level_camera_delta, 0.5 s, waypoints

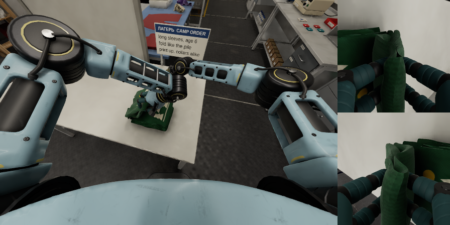R -87 439 442, -68 71 19, 69 70 -18, 2, tips 19 -10 128, 19 8 128, -19 10 129, -19 -13 130. L -121 440 322, -68 71 18, -68 -71 18, 3, tips 18 11 128, 19 -7 128, -19 -11 129, -19 12 130. Base. Head 0 57. Camera 628, 0 84 54, 100 0 0

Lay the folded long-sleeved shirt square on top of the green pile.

R518520495501499502498t499517491i500473483m500469480r500534479 L518520496501500502497t500482491i500526483m500531479r500467479 B500500500
